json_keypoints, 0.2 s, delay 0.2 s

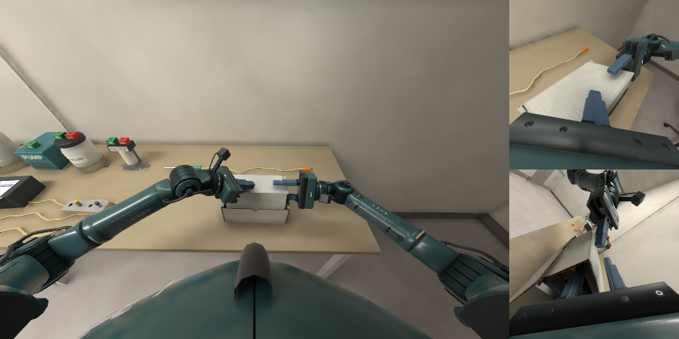R 463 -72 146, 9 100 -4, 41 0 91, 36. L 462 14 169, 42 -71 -56, -86 -51 0, 0. Base. Head 0 45. Camera 111 0 588, 71 0 -70, 0 -100 0
{"right": {"points": [452.2, -191.7, 150.4, 451.7, -72.2, 120.6, 474.6, -72.4, 171.4]}, "left": {"points": [412.2, 99.7, 236.4, 453.6, 9.2, 168.6, 470.9, 19.3, 168.6]}, "base": [0.0, 0.0, 0.000], "head": [-0.001, 0.782]}

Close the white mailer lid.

{"right": {"points": [449.6, -258.0, 149.6, 449.2, -138.5, 119.8, 472.1, -138.7, 170.6]}, "left": {"points": [412.1, 99.4, 235.5, 453.4, 9.2, 167.4, 470.7, 19.3, 167.3]}, "base": [0.0, 0.2, 0.000], "head": [-0.003, 0.781]}
